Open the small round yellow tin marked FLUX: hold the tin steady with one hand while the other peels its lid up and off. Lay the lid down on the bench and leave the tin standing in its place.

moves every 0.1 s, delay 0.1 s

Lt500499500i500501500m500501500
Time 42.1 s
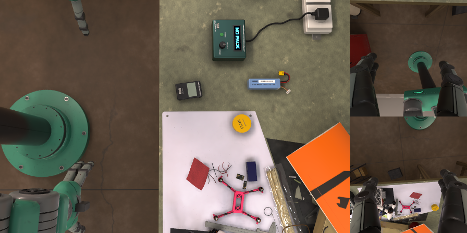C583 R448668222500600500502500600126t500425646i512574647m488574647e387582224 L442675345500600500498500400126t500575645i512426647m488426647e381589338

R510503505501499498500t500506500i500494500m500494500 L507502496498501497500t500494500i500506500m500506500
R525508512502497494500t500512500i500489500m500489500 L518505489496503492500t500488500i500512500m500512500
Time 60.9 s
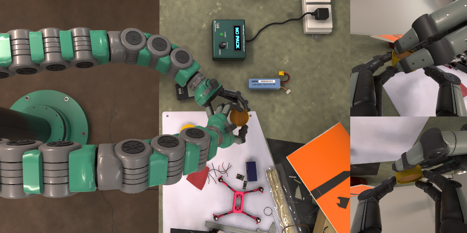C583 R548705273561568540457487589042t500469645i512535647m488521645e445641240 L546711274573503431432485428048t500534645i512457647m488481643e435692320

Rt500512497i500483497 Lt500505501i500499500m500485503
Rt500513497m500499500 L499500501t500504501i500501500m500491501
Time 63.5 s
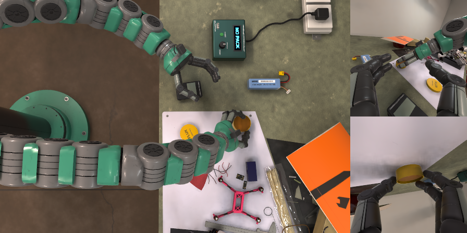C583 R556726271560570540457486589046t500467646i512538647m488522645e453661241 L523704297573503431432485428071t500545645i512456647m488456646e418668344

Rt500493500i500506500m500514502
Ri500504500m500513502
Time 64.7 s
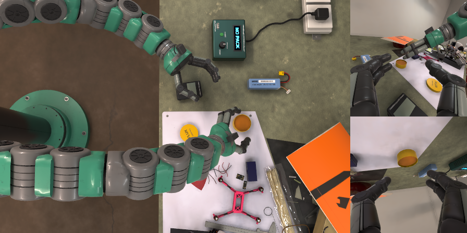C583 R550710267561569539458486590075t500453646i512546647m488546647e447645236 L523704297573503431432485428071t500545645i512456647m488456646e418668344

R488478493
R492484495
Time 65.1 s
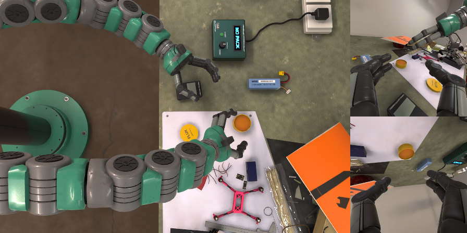C583 R545699264560569539457486589075t500453646i512546647m488546647e442635232 L523704297573503431432485428071t500545645i512456647m488456646e418668344

hold
hold
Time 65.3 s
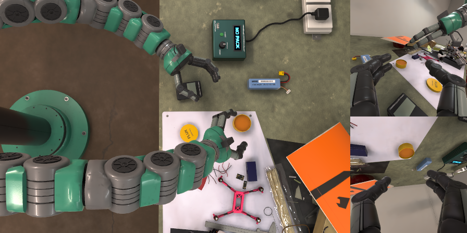C583 R545699264560569539457486589075t500453646i512546647m488546647e442634232 L523704297573503431432485428071t500545645i512456647m488456646e418668344

hold
hold
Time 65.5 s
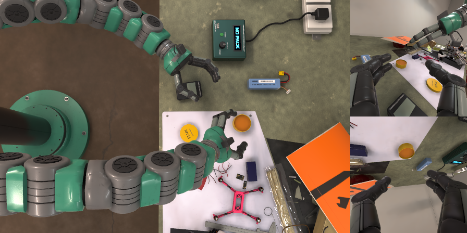C583 R545699264560570539457486589075t500453646i512546647m488546647e442634232 L523704297573503431432485428071t500545645i512456647m488456646e418668344

hold
hold
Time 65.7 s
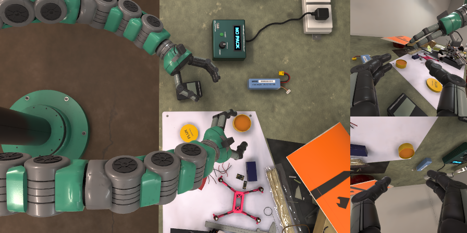C583 R545699264560570539457486589075t500453646i512546647m488546647e442634232 L523704297573503431432485428071t500545645i512456647m488456646e418668344

hold
hold
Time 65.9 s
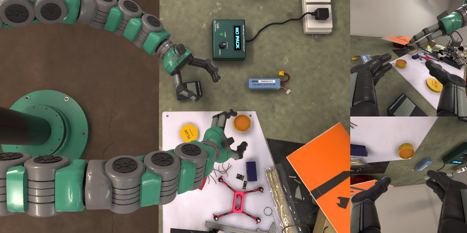C583 R545699264560570539457486589075t500453646i512546647m488546647e442634232 L523704297573503431432485428071t500545645i512456647m488456646e418668344

hold
hold
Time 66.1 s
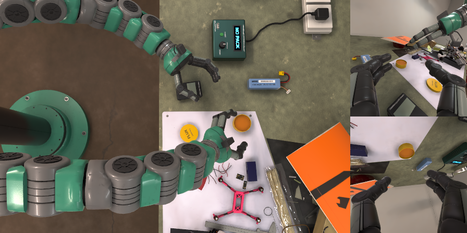C583 R545699264560570539457486589075t500453646i512546647m488546647e442634232 L523704297573503431432485428071t500545645i512456647m488456646e418668344

done
